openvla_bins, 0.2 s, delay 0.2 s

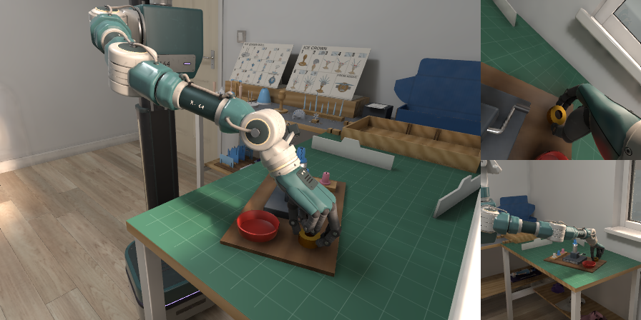R 134 142 561, -2 92 40, 84 23 -49, 34, tips 15 23 124, 24 72 125, 6 71 125, -10 43 56, -22 42 51. Camera 1179, 4 -92 -39

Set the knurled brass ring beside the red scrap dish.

128 128 128 128 128 128 105 128 121 129 128 132 129 128 132 129 128 128 128 128 128 128
